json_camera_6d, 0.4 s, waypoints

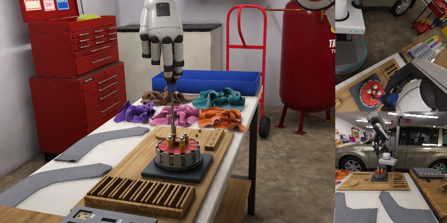R 10 -118 1033, 1 80 60, 8 60 -80, 30, tips 22 40 176, 34 91 178, 9 91 178, -14 57 94, -30 56 85. Base. Camera 506, -4 -95 -30
{"arm": {"position": [0.010, -0.118, 1.033], "rotation": [0.996, -0.060, 0.058, 0.083, 0.599, -0.796], "gripper": 0.030, "thumb": [0.022, 0.040, 0.176], "index": [0.034, 0.091, 0.178], "middle": [0.009, 0.091, 0.178], "ring": [-0.014, 0.057, 0.094], "little": [-0.030, 0.056, 0.085]}, "base": [0.000, 0.000, 0.000]}

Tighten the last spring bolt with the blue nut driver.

{"arm": {"position": [0.008, -0.118, 1.032], "rotation": [0.981, 0.017, -0.194, -0.165, 0.605, -0.779], "gripper": 0.026, "thumb": [0.021, 0.042, 0.176], "index": [0.034, 0.089, 0.178], "middle": [0.009, 0.085, 0.178], "ring": [-0.014, 0.057, 0.094], "little": [-0.030, 0.056, 0.084]}, "base": [0.000, 0.000, 0.000]}
